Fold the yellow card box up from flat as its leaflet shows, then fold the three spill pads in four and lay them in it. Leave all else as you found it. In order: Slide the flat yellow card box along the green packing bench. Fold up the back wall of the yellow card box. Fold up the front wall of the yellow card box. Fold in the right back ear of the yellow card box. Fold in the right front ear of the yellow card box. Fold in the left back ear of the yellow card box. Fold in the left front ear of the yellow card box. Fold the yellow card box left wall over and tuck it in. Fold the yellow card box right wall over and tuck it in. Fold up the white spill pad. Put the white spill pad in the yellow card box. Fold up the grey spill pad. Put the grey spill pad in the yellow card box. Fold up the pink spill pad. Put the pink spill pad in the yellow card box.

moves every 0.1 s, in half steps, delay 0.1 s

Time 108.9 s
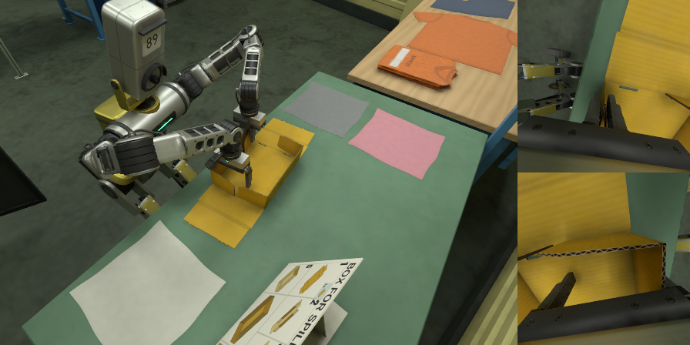C550 R481700412502600500414502551106e434620363 L494695458501600500587499450013e494632530

L497500503
L497502503500500500497
hold
hold
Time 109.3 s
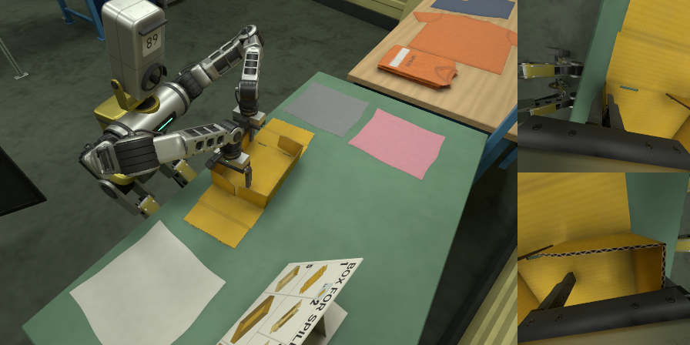C550 R481700412502600500414502550106e434620363 L493695458501600499587498450007e494632531

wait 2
L504500499503502503519
L510500495503502503540
L518498491502502501540
L523494489501500498540
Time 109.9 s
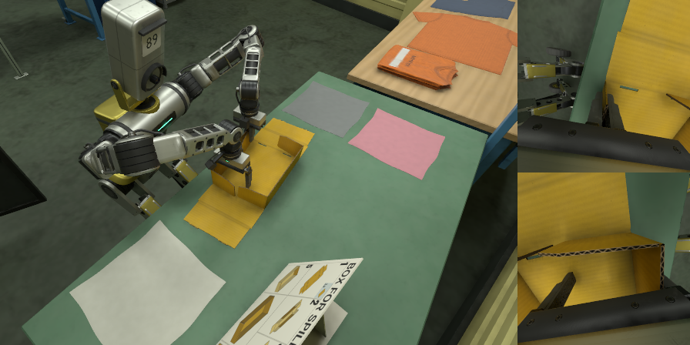C550 R481700412502600500414502551106e434620363 L494695458499600499587500450007e494632530

L527488497501500498540
L525486513500500500536e492496512
L527480531
L527472543500500500494
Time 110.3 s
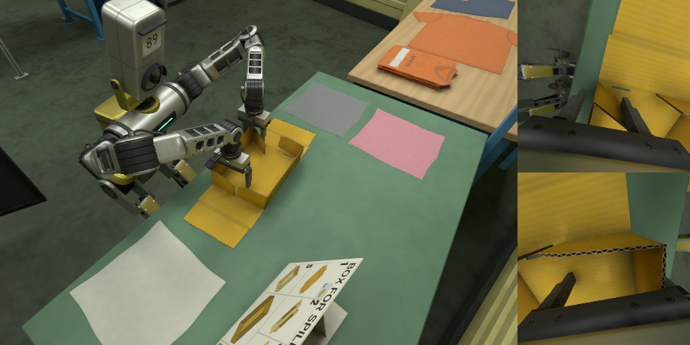C550 R481700412502600500414502551106e434620363 L498693458500600500586500450076e494632530

L525464549
L524456551502500501489
L524450553
L521448548
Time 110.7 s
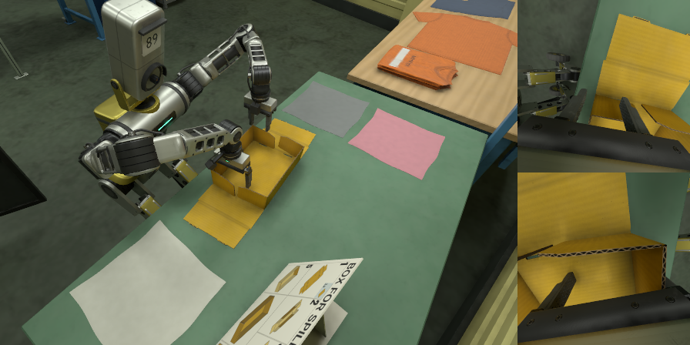C550 R481700412502600500414502551106e434620363 L503685468500600499587500450060e489634539

L515466529
hold
L502500501
hold
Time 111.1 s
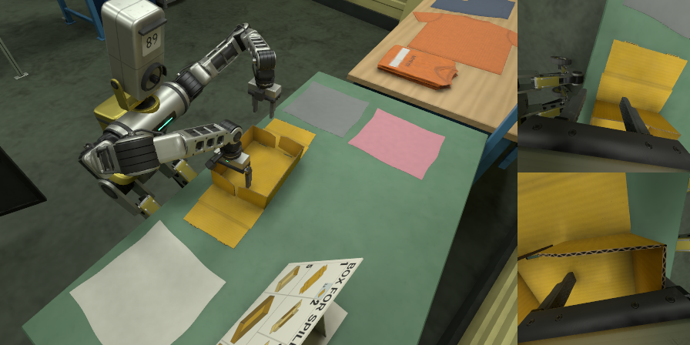C550 R481700412502600500414502551106e434620363 L506677475500600500587500450060e487636543

L500502500498502499497
R494524500504496508500 L496504511496512494500
L491504525491520490497
R494524498504494508500 L489504530489524490500
